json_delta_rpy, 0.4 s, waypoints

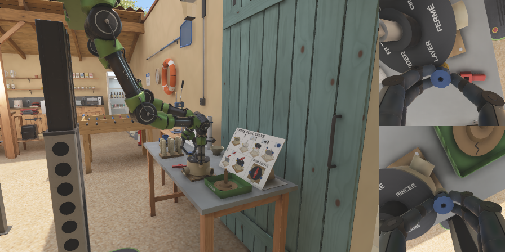R 576 -83 927, -5 -8 -100, -41 -91 10, 21, tips 0 -19 145, 12 18 146, -12 19 147. L 574 78 927, 7 -5 -100, -88 47 -9, 21, tips 0 20 145, 12 -19 146, -12 -18 146. Base. Camera 47 -1151 1329, 39 91 -17, 92 -40 -1

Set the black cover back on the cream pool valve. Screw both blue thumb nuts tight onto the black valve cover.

{"right": {"position": {"x": 0.0, "y": -0.8, "z": 0.1}, "rotation": {"roll": 0.1, "pitch": -0.5, "yaw": -15.6}, "grip": 0.04, "thumb": {"thumb_x": 0.0, "thumb_y": 23.2, "thumb_z": -10.9}, "index": {"index_x": 0.0, "index_y": -15.9, "index_z": -6.2}, "middle": {"middle_x": 0.0, "middle_y": -18.5, "middle_z": -6.6}}, "left": {"position": {"x": 0.4, "y": 1.0, "z": -0.1}, "rotation": {"roll": 0.1, "pitch": 0.1, "yaw": -15.1}, "grip": 0.04, "thumb": {"thumb_x": 0.0, "thumb_y": -22.4, "thumb_z": -9.2}, "index": {"index_x": 0.0, "index_y": 17.2, "index_z": -6.8}, "middle": {"middle_x": 0.0, "middle_y": 17.0, "middle_z": -6.6}}}
